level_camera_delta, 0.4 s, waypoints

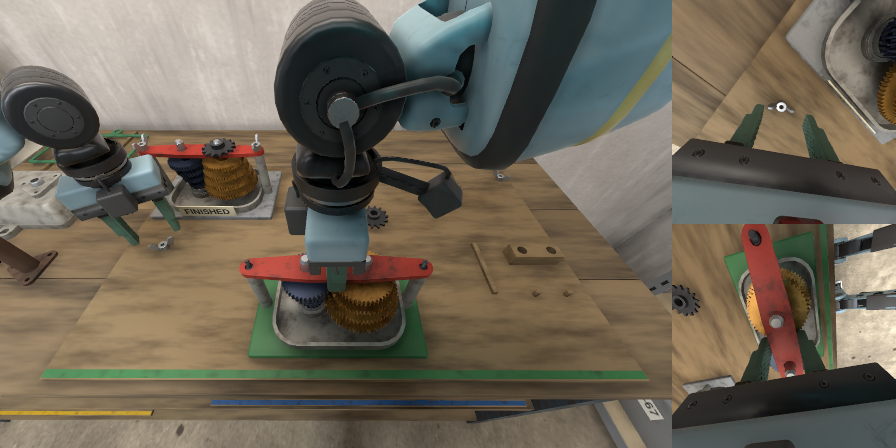R 1 265 165, 0 100 0, 0 0 -100, 35. L -313 334 280, 0 100 0, 87 0 49, 54. Base. Head 0 49. Camera 395, 0 75 66, 100 0 0

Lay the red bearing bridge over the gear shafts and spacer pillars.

R500493500500500500517 L500500500
